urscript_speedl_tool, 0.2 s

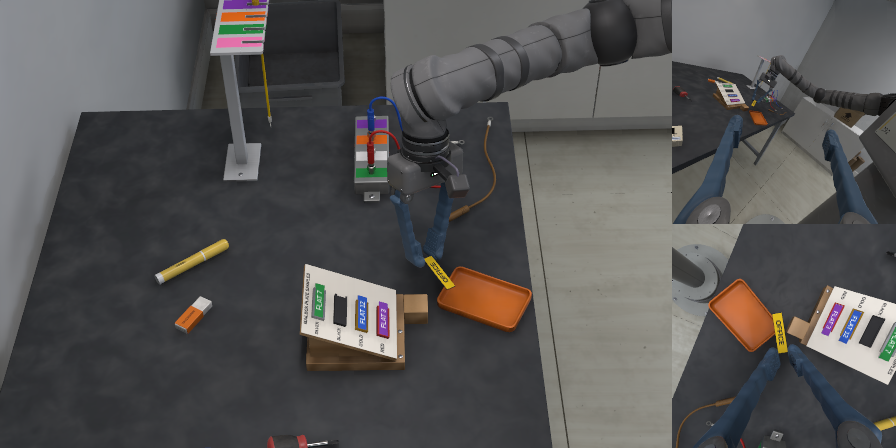R 65 1166 1093, -2 97 -23, -83 -14 -53, 14. L 400 975 688, -44 11 89, 84 -32 45, 124. Camera 1242, -4 71 70, 100 5 0

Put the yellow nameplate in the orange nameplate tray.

speedl(in_tool([0.105, -0.084, 0.061, 0.47, -0.01, -0.49]), a=5) # right
rq_move(235) # right
speedl(in_tool([0.000, 0.000, 0.000, 0.00, 0.00, 0.00]), a=5) # left
rq_move(0) # left
